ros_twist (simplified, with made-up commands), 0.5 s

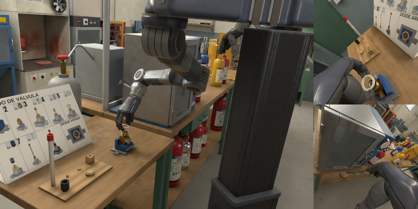R 499 -321 454, 0 0 -100, 100 0 0, 96, tips 15 -12 123, 21 106 124, 4 106 125, -13 107 122, -28 104 102. L 443 213 122, 0 0 -100, 64 -77 0, 37, tips 15 -20 124, 24 -72 125, 6 -71 125, -10 -42 57, -22 -41 52. Base. Camera -598 495 596, 88 -36 -32, -36 -93 8

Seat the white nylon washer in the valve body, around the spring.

right_twist: {linear: {x: 0.000, y: 0.000, z: 0.000}, angular: {x: 0.00, y: 0.00, z: 0.00}}
right_gripper: {position: 0.096}
right_thumb: {thumb_x: 0.000, thumb_y: 0.000, thumb_z: 0.000}
right_index: {index_x: 0.000, index_y: 0.000, index_z: 0.000}
right_middle: {middle_x: 0.000, middle_y: 0.000, middle_z: 0.000}
right_ring: {ring_x: 0.000, ring_y: 0.000, ring_z: 0.000}
right_little: {little_x: 0.000, little_y: 0.000, little_z: 0.000}
left_twist: {linear: {x: 0.001, y: -0.003, z: -0.033}, angular: {x: 0.04, y: -0.01, z: 0.00}}
left_gripper: {position: 0.022}
left_thumb: {thumb_x: 0.000, thumb_y: 0.000, thumb_z: 0.000}
left_index: {index_x: 0.000, index_y: 0.000, index_z: 0.000}
left_middle: {middle_x: 0.000, middle_y: 0.000, middle_z: 0.000}
left_ring: {ring_x: 0.000, ring_y: 0.000, ring_z: 0.000}
left_little: {little_x: 0.000, little_y: 0.000, little_z: 0.000}
cmd_vel: {linear: {x: 0.000, y: 0.000}, angular: {z: 0.000}}
